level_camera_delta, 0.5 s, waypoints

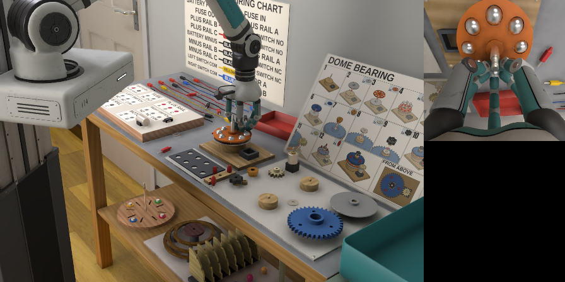R 97 619 1447, 0 100 0, 30 0 95, 17, tips 0 -16 146, 15 -5 147, 10 13 147, -10 14 147, -16 -5 147. Base. Camera 682, 0 42 91, 100 0 0

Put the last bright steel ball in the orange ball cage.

R499501499500500500507t500496499i502499500m502503500r498503499l498499500 B500500500
